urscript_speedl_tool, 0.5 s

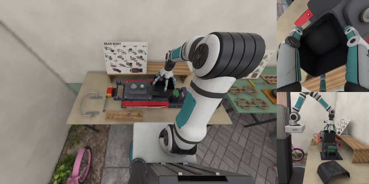R 220 628 515, 0 100 -1, 0 1 100, 153, tips 0 -92 146, 88 -28 145, 47 66 148, -48 66 149, -91 -28 144. Base. Head 0 57. Camera 906, 0 84 54, 100 0 0

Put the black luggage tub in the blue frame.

speedl(in_tool([0.000, 0.001, 0.115, 0.00, 0.00, 0.00]), a=5)
rq_move(32)
set_thumb([0.000, 0.002, 0.000])
set_index([0.000, -0.002, 0.000])
set_middle([0.002, 0.002, 0.000])
set_ring([0.000, 0.000, 0.000])
set_little([0.000, 0.000, 0.000])
set_base([0.000, 0.000, 0.000])
set_head([0.00, 0.00])
